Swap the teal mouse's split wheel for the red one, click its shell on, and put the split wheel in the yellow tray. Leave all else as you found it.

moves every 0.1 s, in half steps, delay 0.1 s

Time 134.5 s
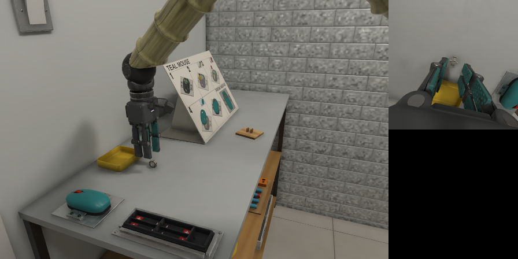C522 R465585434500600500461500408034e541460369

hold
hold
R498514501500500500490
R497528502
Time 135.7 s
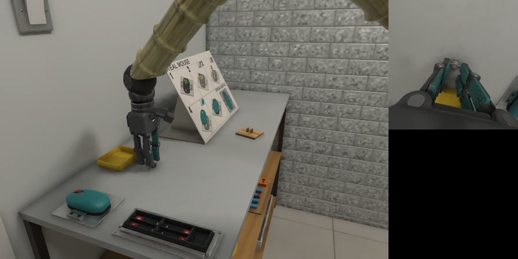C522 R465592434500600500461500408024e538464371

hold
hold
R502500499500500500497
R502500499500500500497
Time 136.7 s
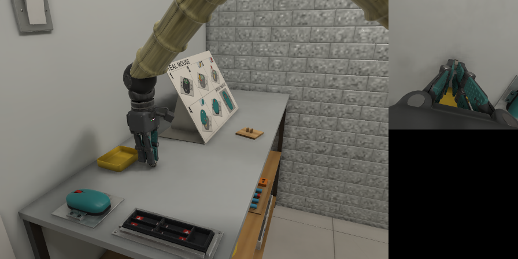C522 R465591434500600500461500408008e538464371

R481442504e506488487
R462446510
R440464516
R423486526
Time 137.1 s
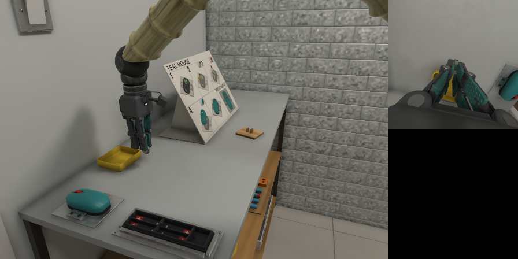C522 R459579436500600500461500408008e539462369

R415502529
R431514521
R456522512
R480514505
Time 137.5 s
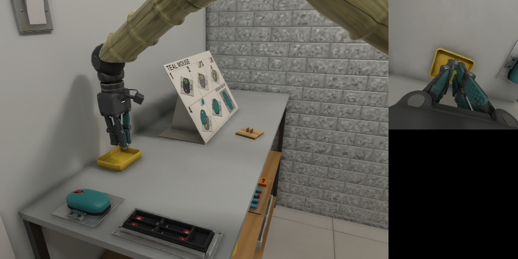C522 R443580441501600500461500408008e532474375

R494504501
hold
hold
hold
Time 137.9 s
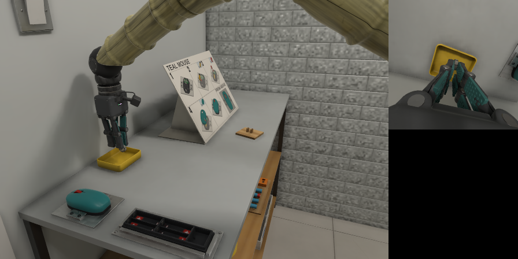C522 R442582442500600500460500408008e531477377

R502518499
R504534500
R503538501
R501528502
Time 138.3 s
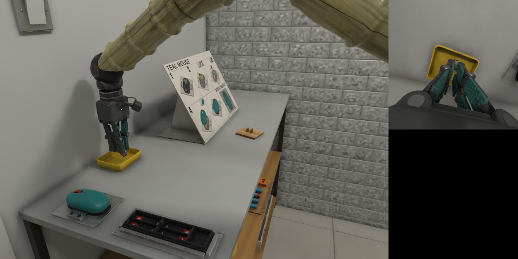C522 R442586442500600500461500408008e530478377

R502516499
R502510499
Re496506493
hold
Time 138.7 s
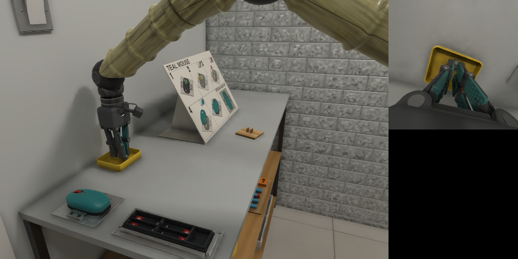C522 R442590442500600500461500408008e529480378

R499498498
hold
hold
hold
R499498498500500500515
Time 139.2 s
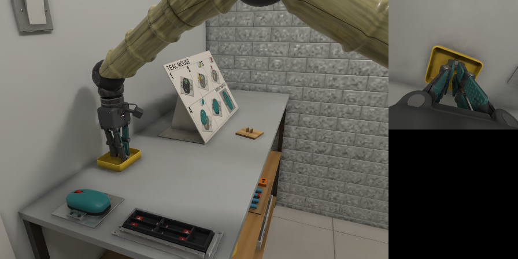C522 R442590442500600500461500408008e529480377

hold
hold
R502500499
R502486499
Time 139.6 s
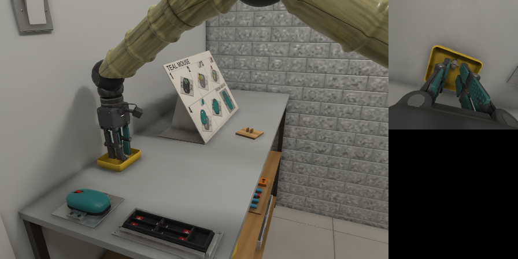C522 R442590442500600500461500408024e529481377

R500458500
R505434497500500500540
R518426492500500500540
R528428488500500500540
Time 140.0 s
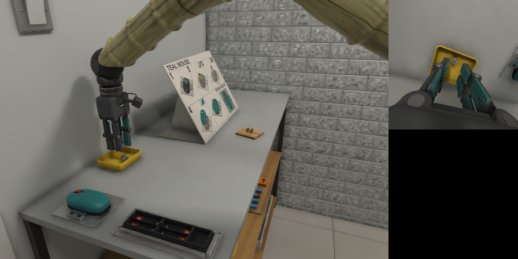C522 R443581442500600500461500408038e531476376

R535436484500500500520
R535450484
R526464489
R515478494
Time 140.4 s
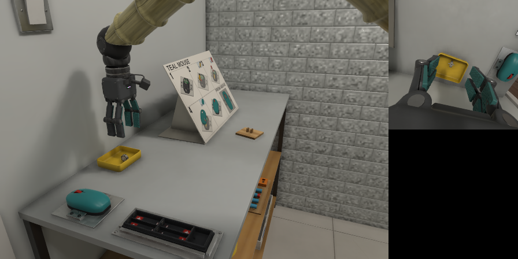C522 R450568439499600500461500408069e538465372

hold
hold
hold
hold
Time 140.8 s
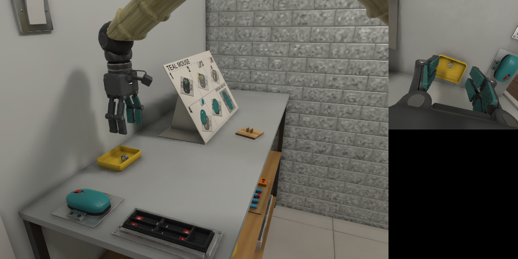C522 R451566438500600500461500408069e540462371

hold
hold
hold
hold
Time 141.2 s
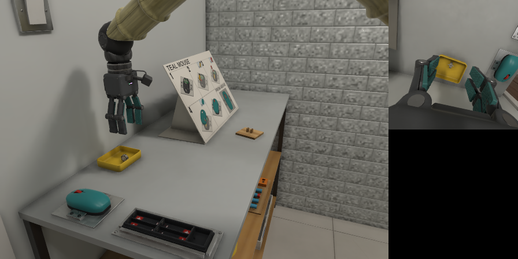C522 R451566438500600500461500408069e540462371

hold
hold
hold
hold
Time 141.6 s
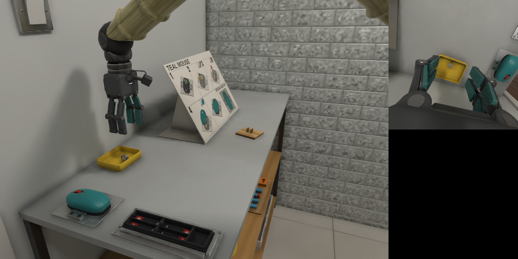C522 R451566438500600500461500408069e540462371

done
